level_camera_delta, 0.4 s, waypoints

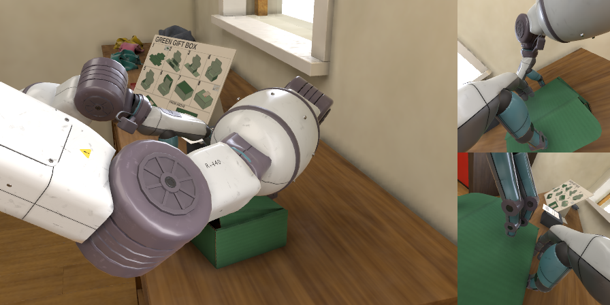R 63 476 932, 0 100 0, -41 0 91, 50, tips 22 23 153, 30 93 155, 6 93 155. L -69 408 862, 17 98 10, -86 20 -48, 100, tips 21 3 153, 30 -118 155, 6 -119 154. Base. Camera 535, 0 38 93, 100 1 0

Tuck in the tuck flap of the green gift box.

R500501500500500500499t501500500i501499501 L507505504500500499499t500499500i500499500m500500500 B500500500
